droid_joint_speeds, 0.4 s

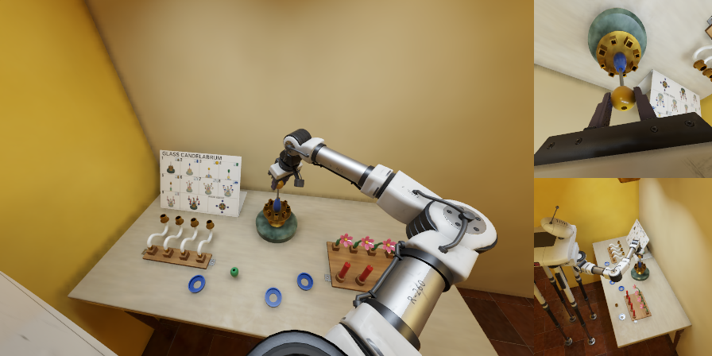R joints 38 99 -84 103 -84 74 10, 761 188 1036, 19 28 -94, -83 55 0, 38. Torso joints 679. Base. Camera 250 32 1483, 73 29 -62, 37 -93 0

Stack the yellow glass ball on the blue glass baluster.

[0.00, -0.11, -0.16, 0.05, -0.15, -0.13, 0.03, 1.00, 0.000, 0.000, 0.000, 0.000]
